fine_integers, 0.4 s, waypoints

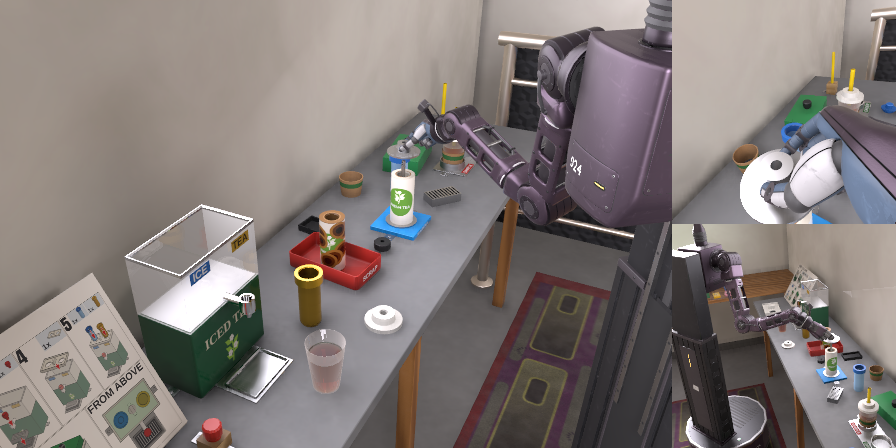R 185 -659 225, 66 -34 -67, -46 -89 0, 16, tips 13 19 104, 12 58 105, 5 37 53, -9 36 47, -18 35 43. Base. Camera 587 699 845, -14 -85 -51, -98 18 -2
18515,-65884,22503,26335,-6324,11632,1592,1275,1903,10423,1231,5761,10510,536,3750,5314,-887,3584,4678,-1850,3527,4292,0,0,0

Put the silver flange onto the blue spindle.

18434,-65993,20274,26337,-6330,11631,84,1384,3167,10144,1469,4608,10180,537,3756,5313,-905,3606,4651,-1818,3524,4290,11,10,6
